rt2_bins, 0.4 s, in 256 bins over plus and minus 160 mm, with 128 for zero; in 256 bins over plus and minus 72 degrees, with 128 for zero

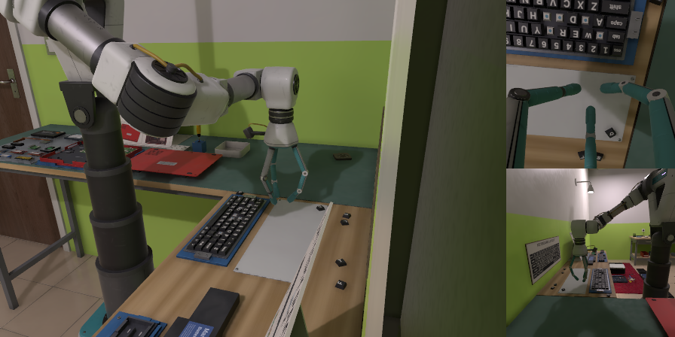R 468 43 46, -1 -1 -100, 49 87 -1, 33, tips 0 -23 199, 20 11 199, -20 12 199. Base. Camera 628 -825 474, -24 90 -37, 97 25 -3

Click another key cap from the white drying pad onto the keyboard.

0 183 151 119 128 128 151 206 128 128 128 128 128 128 128 128 128 128 128 128
